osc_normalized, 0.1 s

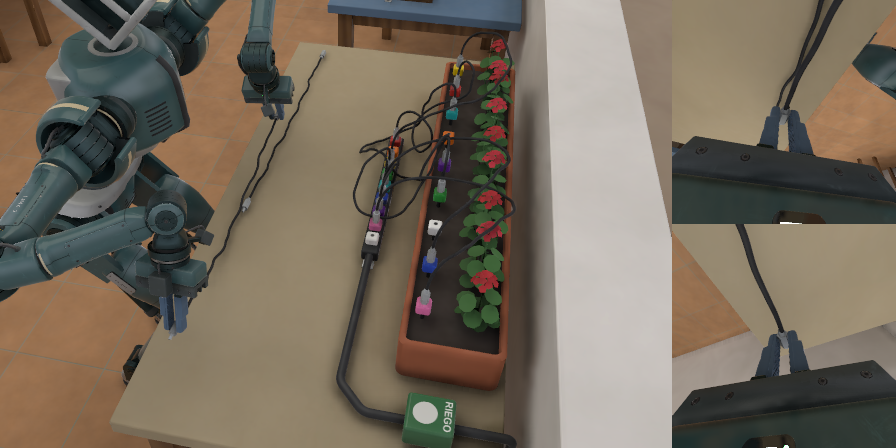R 319 -488 87, 4 -35 -94, 99 -10 7, 13. L 320 154 85, 4 36 -93, -100 -7 -7, 13. Base. Camera 735 -1097 1000, -15 70 -70, 98 21 0

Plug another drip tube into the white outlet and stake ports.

[0.100, 0.027, 0.104, 0.080, -0.051, -0.056, 0.99, 0.098, -0.015, 0.096, -0.078, -0.046, 0.049, 1.00, 0.000, 0.000, 0.000]
